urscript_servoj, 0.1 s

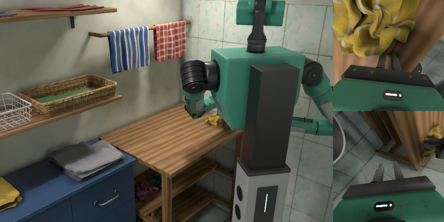R joints 1 43 -59 132 -8 -74 -29, 358 -151 51, 57 11 -81, 80 14 58, 28. L joints 47 -11 -59 49 31 -86 9, 624 -105 13, 5 4 -100, -65 -76 -6, 16. Torso joints 739. Base. Camera -1172 568 894, 91 -15 -38, -16 -99 0
servoj([0.0246, 0.7529, -1.0276, 2.3033, -0.1480, -1.2998, -0.5103]) # right
rq_move(189) # right
servoj([0.8270, -0.1851, -1.0258, 0.8593, 0.5385, -1.5043, 0.1612]) # left
rq_move(217) # left
set_torso([0.739])
set_base([0.000, 0.000, 0.0000])

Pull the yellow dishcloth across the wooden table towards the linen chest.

servoj([0.0252, 0.7529, -1.0273, 2.3035, -0.1472, -1.3004, -0.5107]) # right
servoj([0.8259, -0.1848, -1.0263, 0.8557, 0.5383, -1.5016, 0.1596]) # left
rq_move(229) # left
set_base([0.000, 0.000, -0.0002])
